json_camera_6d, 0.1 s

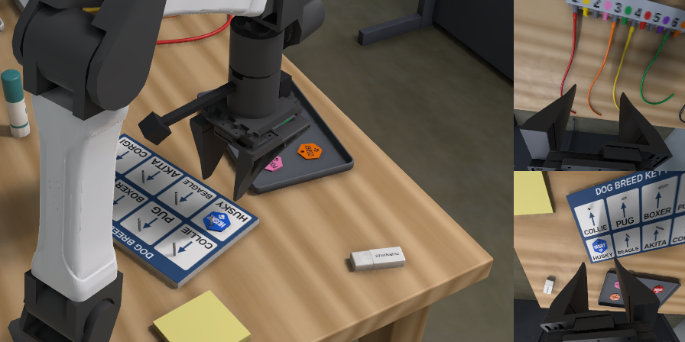R -40 12 995, -5 75 66, -73 -48 49, 48. L -194 -323 1313, -11 76 64, -49 -60 63, 75. Camera 1571, 4 -74 -67
{"right": {"position": [-0.040, 0.012, 0.995], "rotation": [-0.686, 0.453, -0.570, -0.726, -0.484, 0.489], "gripper": 0.048}, "left": {"position": [-0.194, -0.323, 1.313], "rotation": [-0.868, 0.246, -0.432, -0.485, -0.604, 0.632], "gripper": 0.075}}

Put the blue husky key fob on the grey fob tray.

{"right": {"position": [-0.045, 0.021, 1.005], "rotation": [-0.671, 0.468, -0.575, -0.740, -0.473, 0.478], "gripper": 0.048}, "left": {"position": [-0.194, -0.323, 1.313], "rotation": [-0.868, 0.246, -0.432, -0.485, -0.604, 0.632], "gripper": 0.075}}
